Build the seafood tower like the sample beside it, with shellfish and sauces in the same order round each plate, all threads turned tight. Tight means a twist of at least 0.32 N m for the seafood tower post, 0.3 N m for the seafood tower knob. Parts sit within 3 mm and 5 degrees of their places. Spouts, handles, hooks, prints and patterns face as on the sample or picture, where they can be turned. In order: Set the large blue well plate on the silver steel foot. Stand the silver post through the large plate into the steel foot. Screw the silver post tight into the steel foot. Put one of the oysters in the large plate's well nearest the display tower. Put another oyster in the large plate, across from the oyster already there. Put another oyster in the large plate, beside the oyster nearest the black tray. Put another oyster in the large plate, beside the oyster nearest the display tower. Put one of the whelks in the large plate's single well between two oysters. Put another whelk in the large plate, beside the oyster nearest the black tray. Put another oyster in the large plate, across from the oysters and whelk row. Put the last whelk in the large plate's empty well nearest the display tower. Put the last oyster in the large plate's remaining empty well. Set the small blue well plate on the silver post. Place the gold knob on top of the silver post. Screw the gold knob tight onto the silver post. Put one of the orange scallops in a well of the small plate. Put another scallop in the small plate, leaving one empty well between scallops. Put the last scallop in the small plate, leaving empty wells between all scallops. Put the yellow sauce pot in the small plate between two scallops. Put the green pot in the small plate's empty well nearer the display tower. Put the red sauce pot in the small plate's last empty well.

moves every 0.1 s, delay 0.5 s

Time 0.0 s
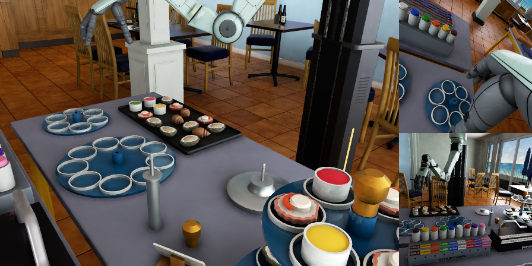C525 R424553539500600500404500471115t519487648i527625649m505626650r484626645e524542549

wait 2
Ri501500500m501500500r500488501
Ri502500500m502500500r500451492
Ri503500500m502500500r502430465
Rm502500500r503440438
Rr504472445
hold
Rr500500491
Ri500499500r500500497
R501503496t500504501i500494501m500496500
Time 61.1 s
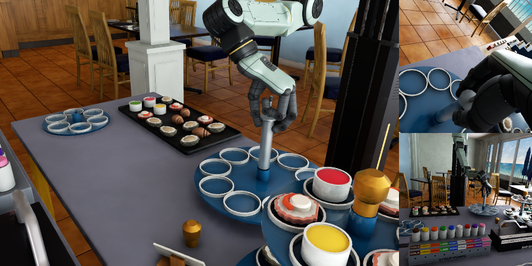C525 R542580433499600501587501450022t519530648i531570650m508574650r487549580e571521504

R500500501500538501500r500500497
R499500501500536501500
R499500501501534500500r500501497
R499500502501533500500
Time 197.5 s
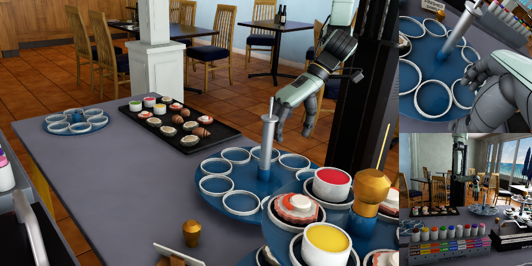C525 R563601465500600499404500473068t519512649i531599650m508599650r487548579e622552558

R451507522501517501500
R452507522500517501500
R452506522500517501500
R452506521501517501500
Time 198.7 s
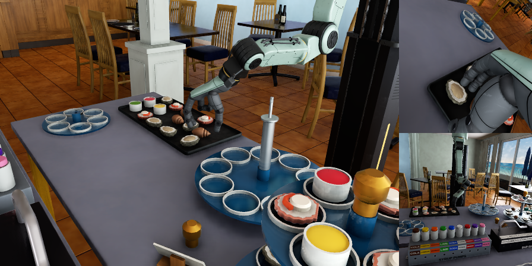C525 R502609496500600500412500548068t519512649i531599650m508599650r487548579e600548540

hold
hold
R500501499t500501500m500499500
R500505499t500504500i499496500m500496500
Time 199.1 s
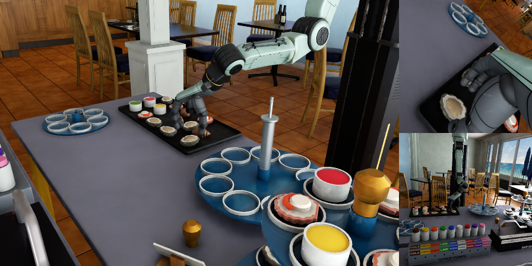C525 R493613500500600500418500558068t519512649i531599650m508599650r487548579e591545536

R501510499500499500500t500505500i499495500m500495500
R501515500t500505500i500495500m500495500
R501517500t500504500i500495500m500495500
R500515500t500504500i500495500m500495500
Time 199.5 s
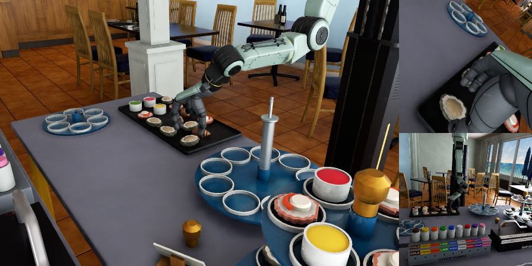C525 R493614501500600500419500558068t519512649i531599650m508599650r487548579e590544535

R500511500t500504500i500495500m500495500
Rt500504500i500495500m500495500
Rt500504500i500495500m500495500
Rt500499500i500495500m499500500
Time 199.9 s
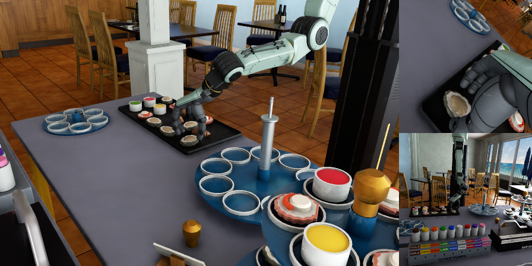C525 R493619500500600500418500558058t519517649i531594650m508594650r487548579e590544535

R500501500t500503500i500499500m500499500
Rt500508499i500498499m500497499r500500498
Rt501513498i499497499m500494498r500500496
Rt501513498i499496499
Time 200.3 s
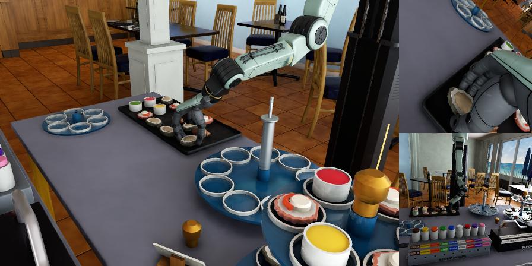C525 R493623500500600500418500558049t520520649i531588650m508589650r487548579e589544534

Rt501513498i499494499m500493498r500500496
Rr500500497
Rr500500497
Rr500501497
hold
